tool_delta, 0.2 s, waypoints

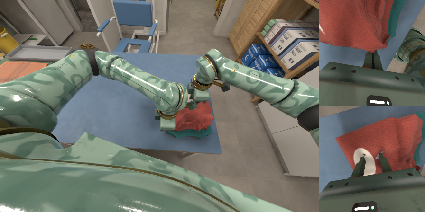R 159 431 273, 0 100 -1, -4 -1 -100, 40. L 29 440 165, 0 100 1, -3 1 -100, 3. Base. Camera 1300, 0 87 50, 100 0 0

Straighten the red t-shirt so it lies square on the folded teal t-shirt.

R500500501500500500501 L500506500500500500497 B500500500
